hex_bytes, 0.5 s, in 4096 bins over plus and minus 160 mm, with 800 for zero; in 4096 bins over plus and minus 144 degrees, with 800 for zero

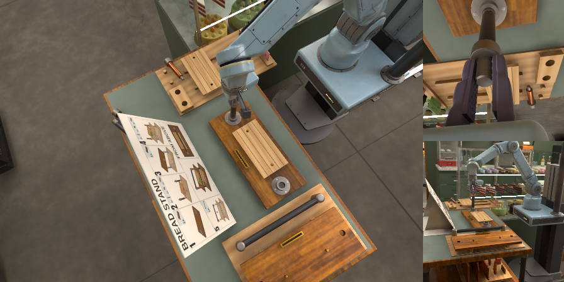R 33 677 363, 0 100 1, -84 0 -54, 15. Base. Camera 853, -5 95 32, 100 5 0

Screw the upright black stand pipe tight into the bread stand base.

7AA7D5804801803B3FFFF800800800
